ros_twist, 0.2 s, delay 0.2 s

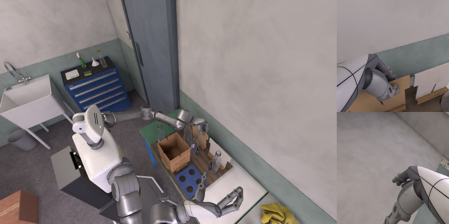R 342 -521 579, 98 21 1, 20 -94 27, 104, tips 9 -10 133, 25 112 135, 7 113 135, -11 113 131. L 667 -193 205, -4 -42 -90, -99 10 0, 0, tips 17 -41 134, 25 -56 135, 7 -57 134, -11 -57 132. Base. Camera 126 -576 1135, 38 57 -73, 78 -62 -8

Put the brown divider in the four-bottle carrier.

right_twist: {linear: {x: 0.000, y: 0.000, z: 0.000}, angular: {x: 0.00, y: 0.00, z: 0.00}}
right_gripper: {position: 0.104}
right_thumb: {thumb_x: 0.000, thumb_y: 0.000, thumb_z: 0.000}
right_index: {index_x: 0.000, index_y: 0.000, index_z: 0.000}
right_middle: {middle_x: 0.000, middle_y: 0.000, middle_z: 0.000}
right_ring: {ring_x: 0.000, ring_y: 0.000, ring_z: 0.000}
left_twist: {linear: {x: -0.004, y: -0.002, z: 0.211}, angular: {x: 0.00, y: 0.00, z: 0.00}}
left_gripper: {position: 0.000}
left_thumb: {thumb_x: 0.000, thumb_y: 0.000, thumb_z: 0.000}
left_index: {index_x: 0.000, index_y: 0.000, index_z: 0.000}
left_middle: {middle_x: 0.000, middle_y: 0.000, middle_z: 0.000}
left_ring: {ring_x: 0.000, ring_y: 0.000, ring_z: 0.000}
cmd_vel: {linear: {x: 0.000, y: 0.000}, angular: {z: 0.00}}
